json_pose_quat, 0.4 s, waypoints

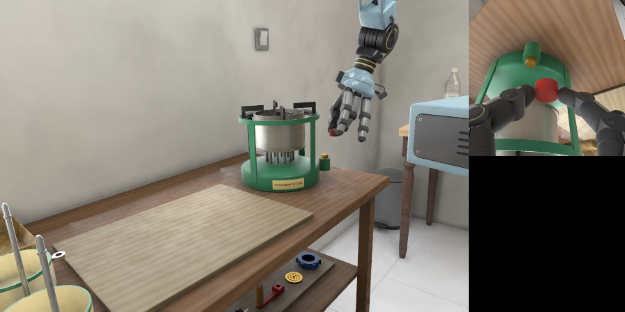R 638 -71 163, 14 40 -91, -94 35 1, 27, tips 0 -27 175, 30 108 170, 0 23 178, -30 97 175. Camera -122 626 358, 88 -41 -26, -44 -90 -6
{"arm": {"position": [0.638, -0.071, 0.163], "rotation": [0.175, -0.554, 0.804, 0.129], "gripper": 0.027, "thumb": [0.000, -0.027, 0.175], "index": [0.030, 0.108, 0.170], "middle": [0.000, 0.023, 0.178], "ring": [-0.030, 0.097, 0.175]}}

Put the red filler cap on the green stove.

{"arm": {"position": [0.674, -0.066, 0.119], "rotation": [0.181, -0.526, 0.823, 0.115], "gripper": 0.011, "thumb": [0.000, -0.018, 0.172], "index": [0.030, 0.104, 0.172], "middle": [0.000, 0.010, 0.173], "ring": [-0.030, 0.096, 0.176]}}
